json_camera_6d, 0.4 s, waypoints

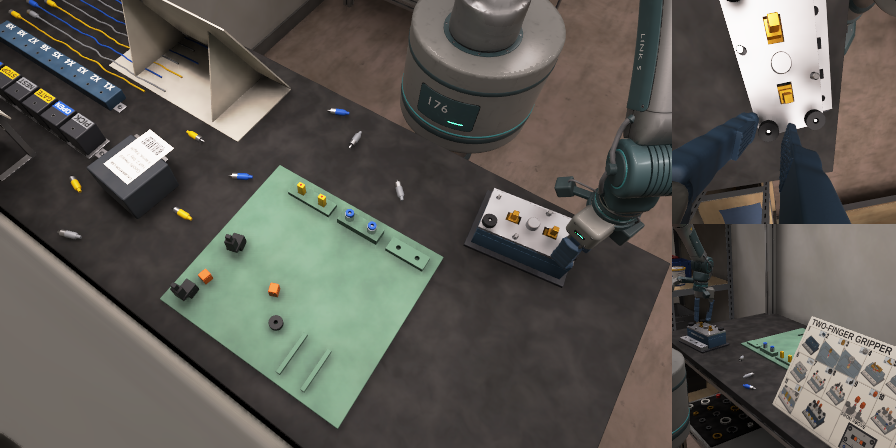R 417 35 797, 13 42 90, 81 -56 15, 33. Base. Camera 810, -1 -49 -87
{"arm": {"position": [0.417, 0.035, 0.797], "rotation": [-0.566, -0.712, 0.417, 0.815, -0.560, 0.149], "gripper": 0.033}, "base": [0.000, 0.000, 0.000]}

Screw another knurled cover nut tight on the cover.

{"arm": {"position": [0.404, 0.031, 0.802], "rotation": [-0.999, -0.025, 0.028, 0.033, -0.932, 0.362], "gripper": 0.033}, "base": [0.001, 0.000, 0.000]}
